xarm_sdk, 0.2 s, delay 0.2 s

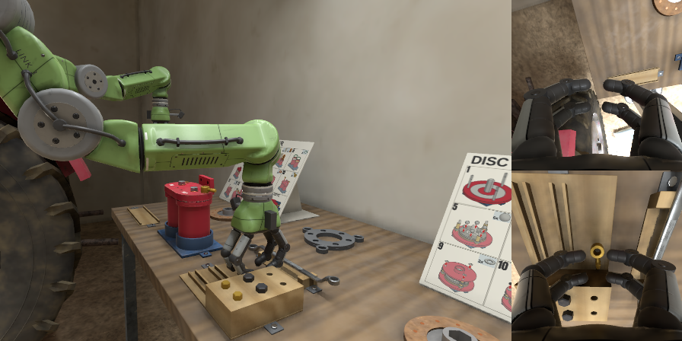R 507 -260 826, 0 0 -100, 100 5 0, 26, tips 18 -21 131, 18 21 131, -18 21 130, -18 -21 130. L 529 458 1032, 0 0 -100, -24 -97 0, 15, tips 19 15 131, 18 -16 131, -18 -15 131, -18 16 131. Base. Camera 195 -734 1109, 54 83 -14, 84 -54 2
right.set_servo_cartesian([506.9, -259.6, 825.9, -179.7, -0.1, 92.9])
right.set_gripper_position(177)
right.move_thumb(18.4, -21.3, 130.8)
right.move_index(18.4, 21.0, 131.0)
right.move_middle(-18.4, 20.9, 130.4)
right.move_ring(-18.4, -21.2, 130.2)
left.set_servo_cartesian([528.7, 458.2, 1032.0, 179.8, 0.2, -13.7])
left.set_gripper_position(101)
left.move_thumb(18.7, 15.5, 130.7)
left.move_index(18.4, -15.5, 131.0)
left.move_middle(-18.4, -15.4, 130.6)
left.move_ring(-18.4, 15.7, 130.8)
base.move(0.0, 0.0, 0.0)

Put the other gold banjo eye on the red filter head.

right.set_servo_cartesian([507.7, -261.5, 804.3, -179.7, -0.1, 94.3])
right.set_gripper_position(137)
right.move_thumb(18.4, -17.3, 130.8)
right.move_index(18.4, 16.5, 131.1)
right.move_middle(-18.4, 16.9, 130.4)
right.move_ring(-18.4, -18.3, 131.0)
left.set_servo_cartesian([528.7, 458.5, 1031.8, 179.8, 0.2, -13.7])
left.set_gripper_position(102)
left.move_thumb(18.7, 15.9, 130.7)
left.move_index(18.4, -15.6, 130.9)
left.move_middle(-18.4, -14.7, 130.6)
left.move_ring(-18.4, 15.8, 130.8)
base.move(0.2, 0.1, 0.0)
